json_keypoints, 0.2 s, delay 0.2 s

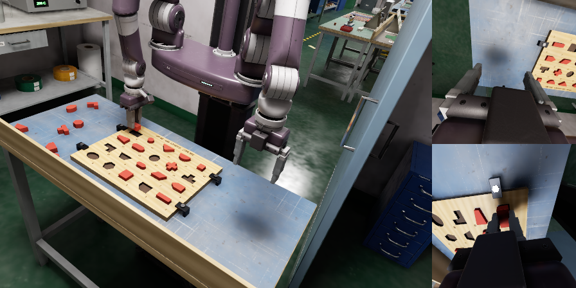R 237 -172 60, 3 3 -100, -100 -5 -3, 23. L 372 382 235, 1 0 -100, 0 -100 0, 94. Base. Camera 953 564 682, -74 -39 -55, -54 83 15
{"right": {"points": [232.7, -175.3, 179.8, 258.1, -170.7, 60.7, 215.3, -172.9, 59.2]}, "left": {"points": [370.7, 381.4, 355.0, 371.6, 324.5, 234.9, 371.6, 438.5, 235.1]}, "base": [0.0, 0.0, 0.000]}

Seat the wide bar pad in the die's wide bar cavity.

{"right": {"points": [225.3, -169.9, 173.6, 243.3, -161.1, 54.8, 223.4, -161.3, 53.5]}, "left": {"points": [371.2, 380.6, 355.1, 372.0, 323.8, 235.0, 372.0, 437.8, 235.2]}, "base": [-0.2, 0.0, 0.000]}
